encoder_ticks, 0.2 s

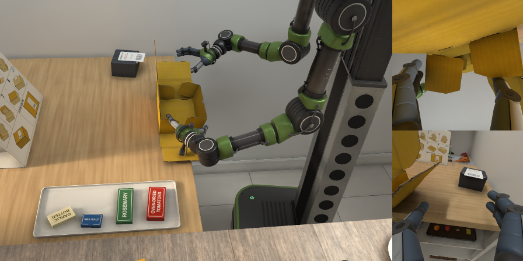R joints 36 -6 88 72 -86 -9, 547 -308 77, 96 19 -22, 24 -95 22, 110, tips 0 -64 145, 12 63 147, -12 62 147. L joints 15 -1 78 93 -64 139, 500 101 55, 6 -94 -35, 95 -5 32, 126, tips 0 75 145, 12 -73 146, -12 -74 147. Torso joints 721. Base. Camera 462 1388 1096, 0 -77 -64, -100 -4 5
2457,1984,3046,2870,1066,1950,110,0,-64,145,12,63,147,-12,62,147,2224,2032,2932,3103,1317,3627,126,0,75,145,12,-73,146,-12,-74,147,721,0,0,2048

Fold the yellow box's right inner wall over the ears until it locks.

2405,2060,2962,2875,1106,1960,111,0,-65,146,12,63,146,-12,62,147,2221,2036,2920,3081,1323,3654,117,0,65,149,12,-74,146,-12,-73,147,720,0,0,2048
